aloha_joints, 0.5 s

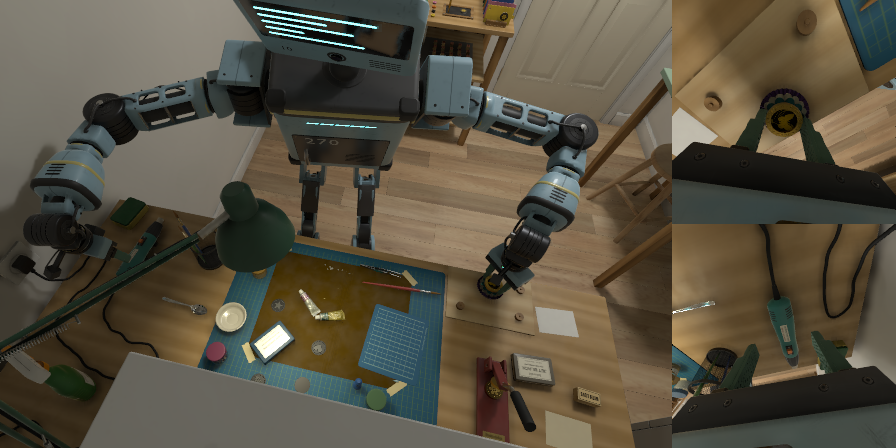R joints 103 75 -82 77 -89 100 13, 428 -575 883, -27 5 -96, -19 -98 1, 74. L joints 80 83 -73 112 -101 74 -27, 392 458 805, 0 0 -100, -84 -55 0, 48. Torso joints 407. Base. Camera 880 13 1760, -56 -1 -83, -6 100 3
[1.391, 1.453, -1.269, 1.957, -1.768, 1.284, -0.471, 0.43, 1.803, 1.302, -1.439, 1.336, -1.552, 1.740, 0.229, 0.67, 0.407, 0.000, 0.000, 0.000]

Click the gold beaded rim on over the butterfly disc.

[1.372, 1.432, -1.279, 1.925, -1.778, 1.265, -0.479, 0.34, 1.805, 1.297, -1.439, 1.334, -1.553, 1.743, 0.231, 0.67, 0.407, 0.000, 0.000, 0.000]
